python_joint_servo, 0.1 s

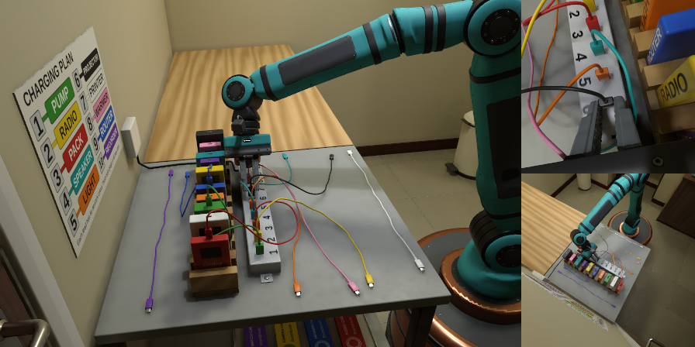R joints 13 12 100 35 79 66, 740 -31 863, 0 58 -81, 100 0 1, 15. Base. Camera 774 774 1399, -6 -85 -53, -99 10 -4
arm.servo_j([0.234, 0.211, 1.744, 0.618, 1.385, 1.150])
arm.gripper.move(0.015)
base.move(0.000, 0.000, 0.000)

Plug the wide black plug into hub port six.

arm.servo_j([0.231, 0.216, 1.755, 0.618, 1.374, 1.145])
arm.gripper.move(0.000)
